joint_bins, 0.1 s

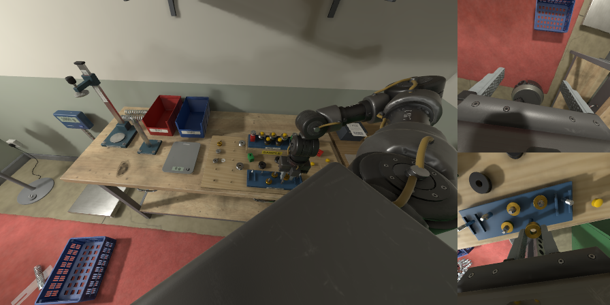R joints 84 80 -116 136 -68 -23 -1, 246 -441 97, 0 -1 -100, -62 -79 0, 29. L joints -69 125 14 44 -50 48 142, 447 759 215, 1 0 -100, 79 -61 1, 110. Torso joints 903. Base. Head -32 52. Camera 90 -40 697, 54 -33 -78, -54 -84 -1

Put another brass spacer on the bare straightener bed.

128 129 127 128 130 128 126 41 128 128 128 127 128 129 128 255 127 128 128 128 128 128
